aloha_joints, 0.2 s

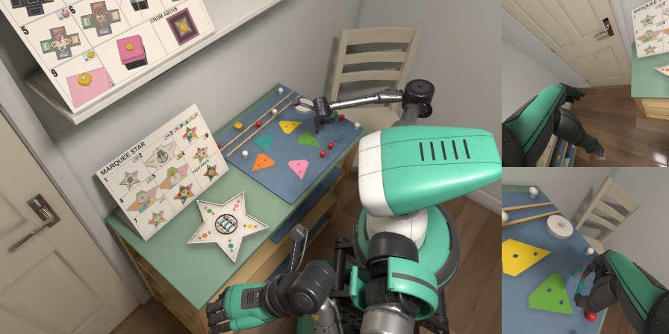R joints 90 112 -85 131 58 -103 121, 297 -524 73, 0 1 -100, -22 -98 0, 25, tips 15 19 124, 15 74 125, 6 44 67, -9 41 59, -21 40 53. L joints 139 78 -67 107 92 -115 37, 382 371 427, 0 0 -100, -99 -16 0, 96, tips 15 12 123, 21 -106 124, 4 -106 125, -13 -107 122, -28 -104 102. Torso joints 181. Base. Camera 316 587 1158, 15 -61 -78, -97 -23 0
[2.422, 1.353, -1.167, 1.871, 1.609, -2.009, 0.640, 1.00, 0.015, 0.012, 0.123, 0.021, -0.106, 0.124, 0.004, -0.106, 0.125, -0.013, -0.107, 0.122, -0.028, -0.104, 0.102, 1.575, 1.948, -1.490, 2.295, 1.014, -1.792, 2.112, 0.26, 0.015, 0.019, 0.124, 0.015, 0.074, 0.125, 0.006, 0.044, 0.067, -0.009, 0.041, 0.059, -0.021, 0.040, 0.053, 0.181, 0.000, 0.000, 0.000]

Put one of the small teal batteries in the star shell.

[2.422, 1.354, -1.167, 1.871, 1.609, -2.010, 0.640, 1.00, 0.015, 0.012, 0.123, 0.021, -0.106, 0.124, 0.004, -0.106, 0.125, -0.013, -0.107, 0.122, -0.028, -0.104, 0.102, 1.554, 1.852, -1.460, 2.325, 0.964, -1.731, 1.992, 0.11, 0.015, 0.025, 0.124, 0.016, 0.068, 0.124, 0.006, 0.044, 0.065, -0.010, 0.041, 0.059, -0.021, 0.040, 0.053, 0.181, 0.000, 0.000, 0.000]
